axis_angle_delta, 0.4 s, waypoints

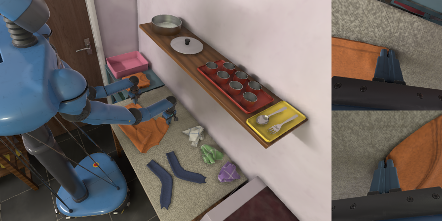R 641 -140 22, 0 0 -100, -100 -5 0, 3. L 542 175 16, 0 0 -100, 100 5 0, 3. Base. Camera 35 -791 1147, 44 50 -75, 80 -59 7

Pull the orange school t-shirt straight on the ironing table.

right position: -0.8 -0.1 3.2; gripper: 0.3
left position: -0.2 0.1 1.4; gripper: 0.2
base: 0.0 0.0 0.0
